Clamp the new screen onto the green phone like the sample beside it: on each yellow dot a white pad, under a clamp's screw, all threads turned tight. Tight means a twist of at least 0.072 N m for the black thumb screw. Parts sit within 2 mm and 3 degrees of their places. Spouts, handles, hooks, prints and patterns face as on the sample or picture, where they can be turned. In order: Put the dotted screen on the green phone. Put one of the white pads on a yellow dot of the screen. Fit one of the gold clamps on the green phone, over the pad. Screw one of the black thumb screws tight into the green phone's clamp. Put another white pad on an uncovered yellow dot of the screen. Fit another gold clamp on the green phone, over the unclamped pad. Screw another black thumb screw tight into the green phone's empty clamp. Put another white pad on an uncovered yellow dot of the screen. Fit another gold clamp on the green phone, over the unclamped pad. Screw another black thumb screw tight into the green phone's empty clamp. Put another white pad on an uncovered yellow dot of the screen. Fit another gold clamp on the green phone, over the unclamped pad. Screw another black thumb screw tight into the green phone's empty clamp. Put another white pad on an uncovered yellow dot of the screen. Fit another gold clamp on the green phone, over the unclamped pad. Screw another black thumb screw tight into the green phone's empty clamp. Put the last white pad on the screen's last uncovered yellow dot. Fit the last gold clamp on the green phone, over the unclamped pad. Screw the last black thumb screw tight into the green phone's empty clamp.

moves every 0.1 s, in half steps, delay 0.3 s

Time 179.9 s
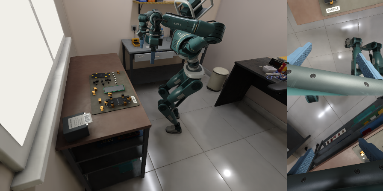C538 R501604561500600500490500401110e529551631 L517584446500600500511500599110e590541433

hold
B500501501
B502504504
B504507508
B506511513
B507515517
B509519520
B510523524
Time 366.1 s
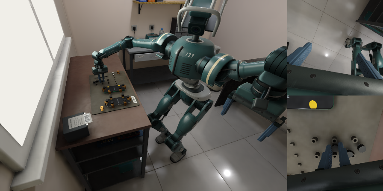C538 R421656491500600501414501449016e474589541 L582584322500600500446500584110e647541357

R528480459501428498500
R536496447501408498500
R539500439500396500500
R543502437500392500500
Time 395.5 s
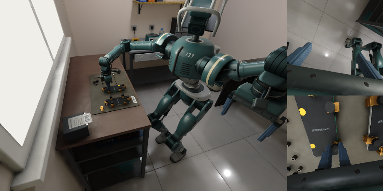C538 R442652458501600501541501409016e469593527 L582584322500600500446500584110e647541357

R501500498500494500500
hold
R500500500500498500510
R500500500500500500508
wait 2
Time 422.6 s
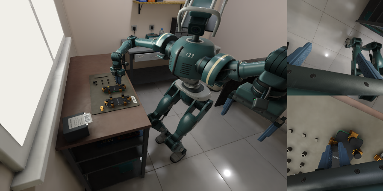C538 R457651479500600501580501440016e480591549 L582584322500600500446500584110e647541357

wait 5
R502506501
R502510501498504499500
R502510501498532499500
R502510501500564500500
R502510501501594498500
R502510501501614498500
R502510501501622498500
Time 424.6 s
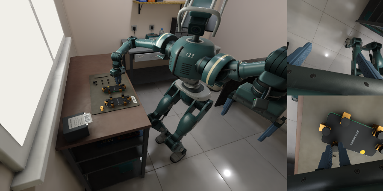C538 R457652479500600501427501432016e480592549 L582584322500600500446500584110e647541357

R500510503500624500500
R500510503500624500500
R500510503501624498500
R500510503501624498500e498500496
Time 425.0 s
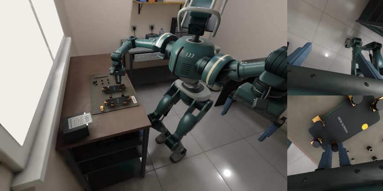C538 R457652479500600501401500515016e480592549 L582584322500600500446500584110e647541357

R502510501501624498500e498498499
R502510501501624498500
R502512501501624498500
R503512503501624498500
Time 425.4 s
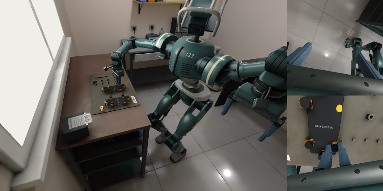C538 R457652479500600500449500586016e481593550 L582584322500600500446500584110e647541357

R503512503500624500500
R503512503500624497500
R502512501500620497500
R502512501500608497500
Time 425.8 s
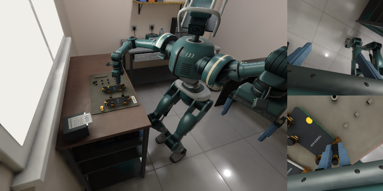C538 R457652479500600501536499593016e481593549 L582584322500600500446500584110e647541357

R502510501501586498500
R502510501501552498500
hold
R502506501
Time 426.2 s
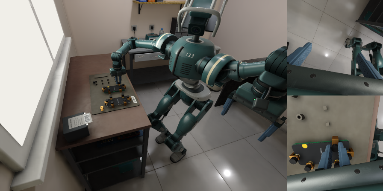C538 R457652479500600501594500535016e481594550 L582584322500600500446500584110e647541357

R500502500
hold
hold
hold
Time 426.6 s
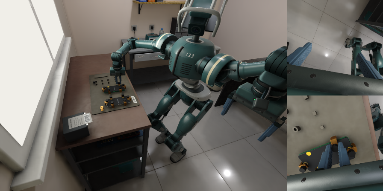C538 R457652479500600501599500513016e481594549 L582584322500600500446500584110e647541357

R502502501500486500500
R502500501500474500500e500492503
R500500500500480500500
R500502500500492500510
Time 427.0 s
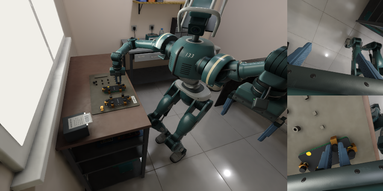C538 R457652479500600501599500514016e481595549 L582584322500600500446500584110e647541357

R501502498500498500508
hold
hold
R500498500
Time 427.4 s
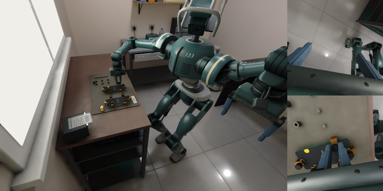C538 R457652479500600501597500526021e481594549 L582584322500600500446500584110e647541357

R498494499
R498490499498500499500
R500488500
R500488500
R500490500498500499500
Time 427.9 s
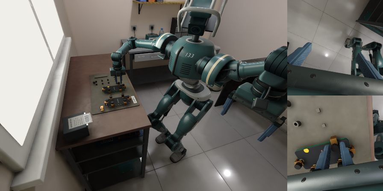C538 R457651479500600501597500526024e481594549 L582584322500600500446500584110e647541357

R500494500498500499485
hold
hold
hold
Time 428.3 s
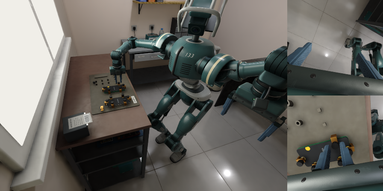C538 R457649479501600500597499526024e481593550 L582584322500600500446500584110e647541357

hold
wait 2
R500500500498470499500
R500500500498434499500
R500500500500406500500
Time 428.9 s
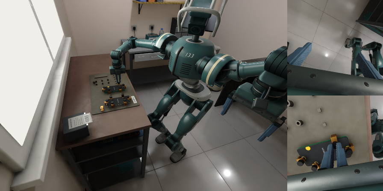C538 R457649479501600500597499526008e481593550 L582584322500600500446500584110e647541357

R500500500499390502500
R498500499499382502500
R500500500499382502500
R500500500497380500500
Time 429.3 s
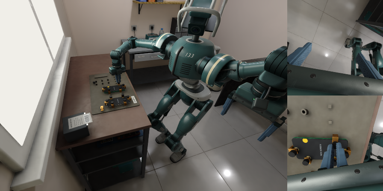C538 R457649479502600500578498562008e481593550 L582584322500600500446500584110e647541357

R500500500497380500500e500492503
R500502500497380503500
R500500500497380503500
R500500500499380502500
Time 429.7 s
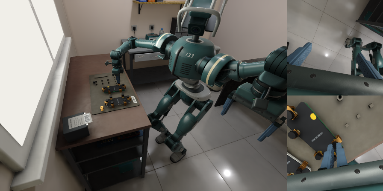C538 R457649479502600500503500600008e481593549 L582584322500600500446500584110e647541357

R500500500499380502500
R500500500497380500500
R500500500497382500500
R500500500499380502500
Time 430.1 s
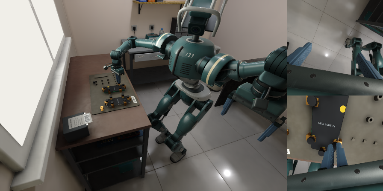C538 R457649479501600500425501566008e481592550 L582584322500600500446500584110e647541357

R500500500499380502500e497490497
R500500500499380502500
R499500502497380500500
R500500500497380500500
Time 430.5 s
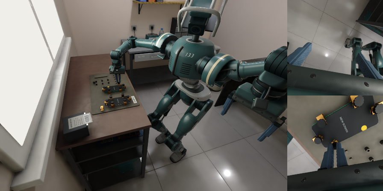C538 R457649479502600500401502485008e481592550 L582584322500600500446500584110e647541357

R500500500499380502500
R500500500499380502500
R500500500497380500500
R500500500497380500500
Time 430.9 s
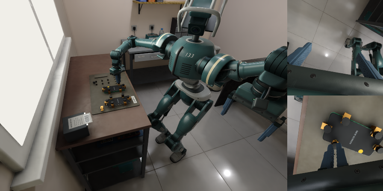C538 R457649479502600500448501415008e481591550 L582584322500600500446500584110e647541357

R500500500499384502500
R500500500499398502500
R500502500499416502500
R502510501499452502500
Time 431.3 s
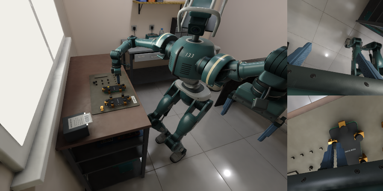C538 R457649479502600500532499405008e481591550 L582584322500600500446500584110e647541357

R502518504500488500500
R502518504501530498500
R502522504501566498500
R502524504503596497500e500500500
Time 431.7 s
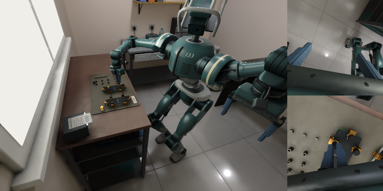C538 R457649479502600500580499440008e481591550 L582584322500600500446500584110e647541357

R502524504501614496500
R502524504501622496500
R502524504502626494500
R503524503504626495500
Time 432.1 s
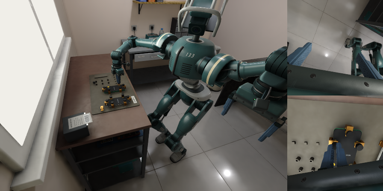C538 R457650479500600499549499413008e481591550 L582584322500600500446500584110e647541357

R503524503503626497500
R502524504503626497500
R502524504501626496500
R502524504501626496500
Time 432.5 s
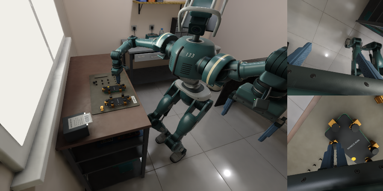C538 R457650479501600500464500407008e481592550 L582584322500600500446500584110e647541357

R503524503503624497500e500500500
R503524503504624495500
R502524504504626495500
R502524504503626497500
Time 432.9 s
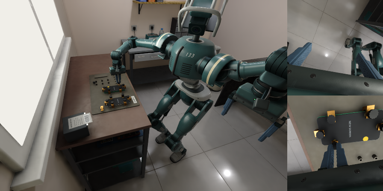C538 R457650479501600499405500470008e481592550 L582584322500600500446500584110e647541357

R503524503503626497500
R503524503501624496500
R502524504502624494500
R502524504502626494500
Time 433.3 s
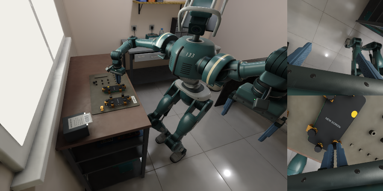C538 R457650479501600500417501556008e481592550 L582584322500600500446500584110e647541357

R503524503504626495500
R503524503504624495500e498500499
R502524504503624497500
R502524504503626497500
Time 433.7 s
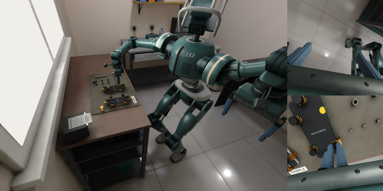C538 R457650479501600499492501600008e481593550 L582584322500600500446500584110e647541357

R502524504504622495500
R502524504502608494500
R502522504503588497500
R502510501503554497500
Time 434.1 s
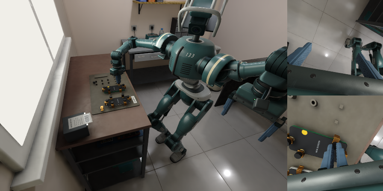C538 R457650479501600499572500569008e481593550 L582584322500600500446500584110e647541357

R500498500
R500494500
hold
hold
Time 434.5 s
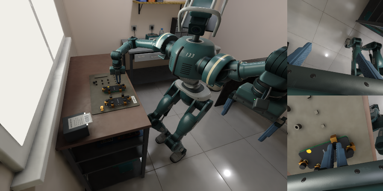C538 R457650479501600499599499515008e481594550 L582584322500600500446500584110e647541357

hold
hold
hold
R498500499500468500500
R498502499499432502500
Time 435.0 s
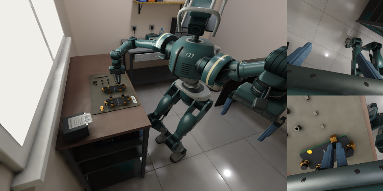C538 R457649479502600500599498513008e481593550 L582584322500600500446500584110e647541357

R498500499499404502500
R500500500497388500500
R500500500497380500500
R499502502497378503500
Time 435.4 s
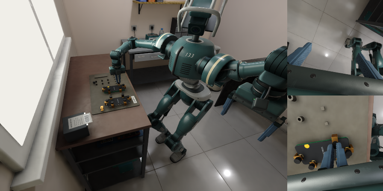C538 R457649479502600500590498544008e481594549 L582584322500600500446500584110e647541357

R500502500497378503500e498492499
R500500500499378502500
R500498500497376500500
R502500501497376500500
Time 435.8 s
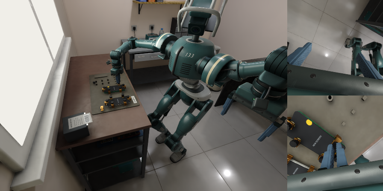C538 R457649479502600500524500597008e481594549 L582584322500600500446500584110e647541357

R500502500497378500500
R500500500499378502500
R500500500497378503500
R500500500496376502500
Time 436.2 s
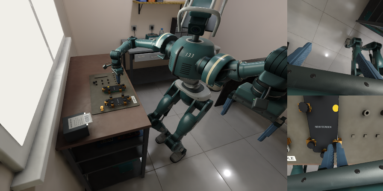C538 R457649479502600500439501579008e481593550 L582584322500600500446500584110e647541357

R500500500497376500500
R500500500499378502500e497490497
R500500500499376502500
R500500500497376500500
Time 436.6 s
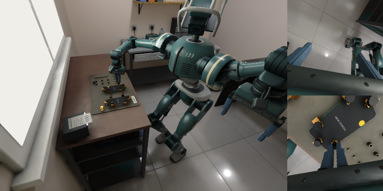C538 R457649479502600500400502502008e481593550 L582584322500600500446500584110e647541357

R500502500497376500500
R500502500496378502500
R500500500497376503500
R500498500499378502500
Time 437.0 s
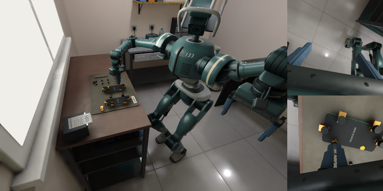C538 R457649479502600500436501423008e480591550 L582584322500600500446500584110e647541357

R500500500499378502500
R500500500499380502500
R500500500499394502500
R500502500499416502500
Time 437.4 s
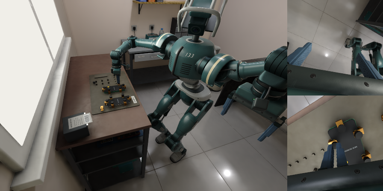C538 R457649479502600500520500402008e481592550 L582584322500600500446500584110e647541357

R502510501500450500500
R503518503500488500500
R502518501500530500500
R503524503501566498500e500498500
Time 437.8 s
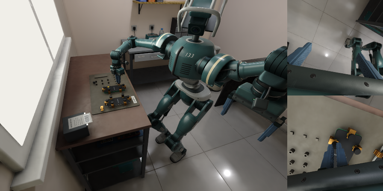C538 R457649479501600500578499438008e481592550 L582584322500600500446500584110e647541357

R502524504501596496500
R502524504501614496500
R503524503502624494500
R503524503504624495500
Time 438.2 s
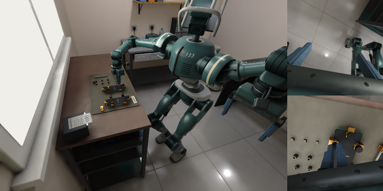C538 R457650479500600500558500419008e481591550 L582584322500600500446500584110e647541357

R503524503503626497500
R503524503503626497500
R500524503501626496500
R500524503501624496500
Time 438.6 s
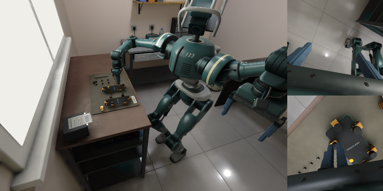C538 R457650479501600500475500403008e481592550 L582584322500600500446500584110e647541357

R503524503503626497500
R503524503503626497500e502504501
R503524503503624497500
R502524504503626497500
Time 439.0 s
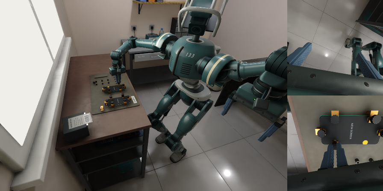C538 R457650479501600500409501459008e481593550 L582584322500600500446500584110e647541357

R502524504503624497500
R503524503502624494500
R503524503502626494500
R503524503504626495500e500504500
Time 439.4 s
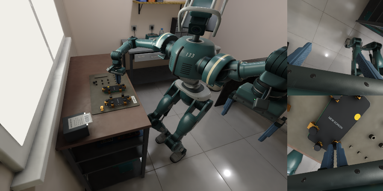C538 R457650479501600500411501546008e481593550 L582584322500600500446500584110e647541357

R503524503503626497500
R503524503503626497500
R502524504502624494500
R502524504502624494500
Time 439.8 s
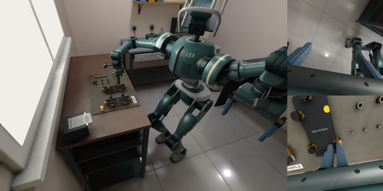C538 R457650479501600500480500598008e481593550 L582584322500600500446500584110e647541357

R502524504503626497500
R503524503503622497500e502504501
R502524504503608497500
R500522503502588494500
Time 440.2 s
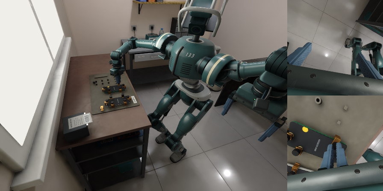C538 R457650479501600499565500576008e481594550 L582584322500600500446500584110e647541357

R502510501501552496500
R500498500
R500496500501504498500
hold
